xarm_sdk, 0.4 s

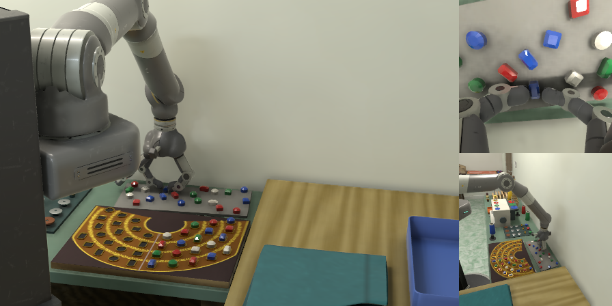R 596 406 18, 0 0 -100, -47 88 0, 16, tips 0 -20 158, 30 125 157, 0 19 160, -30 125 157. Base. Camera -590 -1088 892, 64 67 -37, 73 -68 2
arm.set_servo_cartesian([596.0, 406.1, 18.5, 179.9, -0.1, -151.7])
arm.set_gripper_position(87)
arm.move_thumb(0.0, -20.2, 157.6)
arm.move_index(30.3, 124.7, 156.9)
arm.move_middle(0.0, 18.6, 159.7)
arm.move_ring(-30.3, 124.6, 156.9)
base.move(0.0, 0.0, 0.0)

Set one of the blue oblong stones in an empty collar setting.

arm.set_servo_cartesian([596.0, 406.0, 18.4, 179.9, -0.1, -151.7])
arm.set_gripper_position(6)
arm.move_thumb(0.0, -14.1, 157.6)
arm.move_index(30.3, 125.1, 156.3)
arm.move_middle(0.0, 10.0, 159.7)
arm.move_ring(-30.3, 125.0, 156.3)
base.move(0.1, 0.0, 0.0)
